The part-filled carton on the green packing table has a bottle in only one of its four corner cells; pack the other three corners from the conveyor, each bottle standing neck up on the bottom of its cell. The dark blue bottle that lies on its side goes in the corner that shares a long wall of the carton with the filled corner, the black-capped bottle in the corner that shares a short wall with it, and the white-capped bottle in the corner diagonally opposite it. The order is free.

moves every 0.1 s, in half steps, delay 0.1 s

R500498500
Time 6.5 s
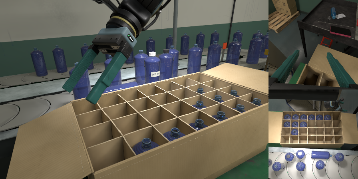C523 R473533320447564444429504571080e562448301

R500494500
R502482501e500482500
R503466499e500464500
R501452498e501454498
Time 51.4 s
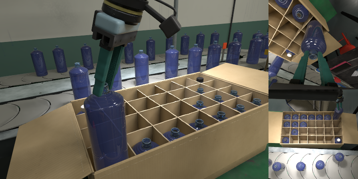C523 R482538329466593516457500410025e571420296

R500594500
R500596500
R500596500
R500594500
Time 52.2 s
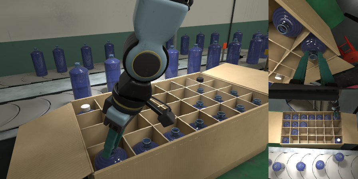C523 R482577330466593516457500410025e540435301

R503524499500500500514
R502512501
R500502500
hold
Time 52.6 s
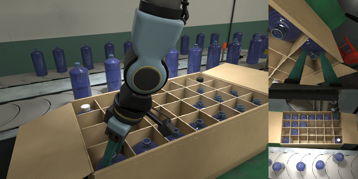C523 R482581330466593516457500410039e535439301

hold
hold
R502482501
R503462499
R504436497
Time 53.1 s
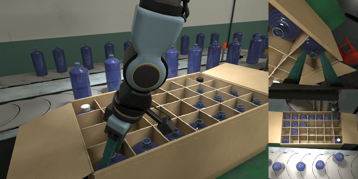C523 R482579330466593516457500410039e536438301

R508416497500500500540
R521402493500500500540
R534402485500500500540
R541408480
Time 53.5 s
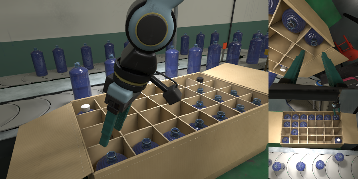C523 R485561328466593516457500410053e552428301

R542418478
R533438483
R521460488
R512480494
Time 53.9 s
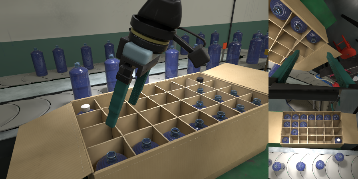C523 R493545324466592516457500410079e571420295

hold
hold
hold
hold
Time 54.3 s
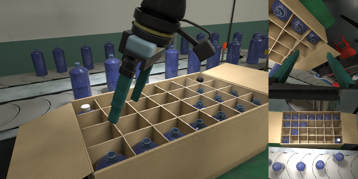C523 R494544324466593516457500410079e574419293

hold
hold
hold
hold
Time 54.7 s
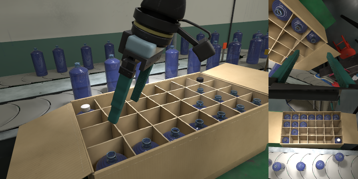C523 R494544324466593516457500410079e574419293

hold
hold
hold
hold
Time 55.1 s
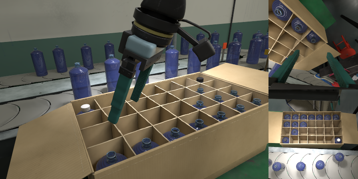C523 R494544324466593516457500410079e574419293

done
